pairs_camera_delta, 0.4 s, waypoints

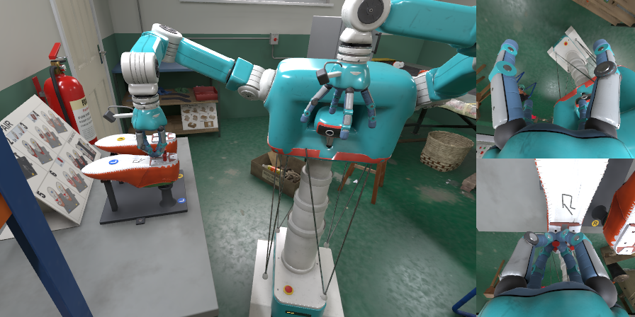R -223 -18 675, -3 86 51, 50 -43 76, 4, tips 0 -8 122, 8 0 122, 0 9 123, -9 0 122. L 223 -85 567, -2 86 51, -99 -10 12, 126, tips 0 73 123, 73 0 123, 0 -73 123, -73 0 123. Base. Camera 535, 2 -86 -51

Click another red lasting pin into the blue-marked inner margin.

R: position x=-1 y=-4 z=-3 rotation rx=+0.0 ry=+0.1 rz=+0.0 grip=-4 thumb thumb_x=+0 thumb_y=+25 thumb_z=-21 index index_x=-35 index_y=+0 index_z=-36 middle middle_x=+0 middle_y=-37 middle_z=-37 ring ring_x=+35 ring_y=+0 ring_z=-33 | L: position x=+0 y=+0 z=+0 | base forward=+0 left=+0 turn_left=+0.0
